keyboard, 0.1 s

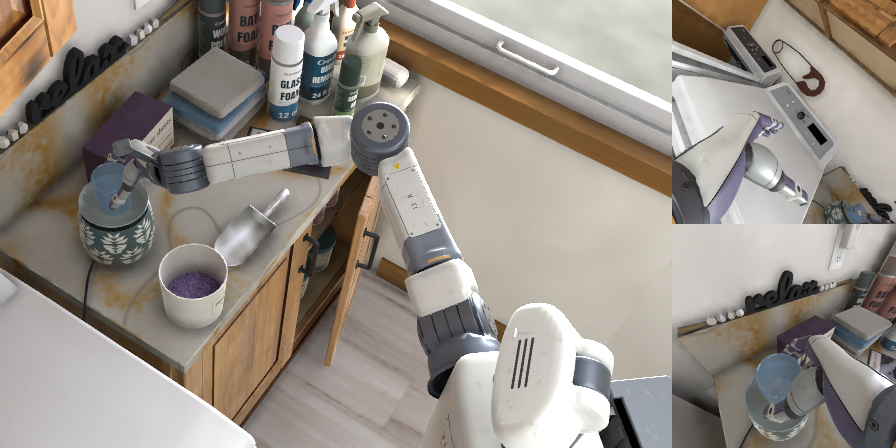R -258 1202 993, -57 82 -9, -15 0 99, 81, tips 15 -1 124, 23 94 126, 7 95 125, -10 40 62, -22 39 56. L -62 1034 360, -50 19 85, 86 -5 51, 96, tips 15 12 123, 21 -106 124, 4 -106 125, -13 -107 122, -28 -104 102. Base. Camera 1387, 10 79 61, 99 -12 0

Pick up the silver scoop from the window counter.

R> d5 r7 x1 ring 0 0 1
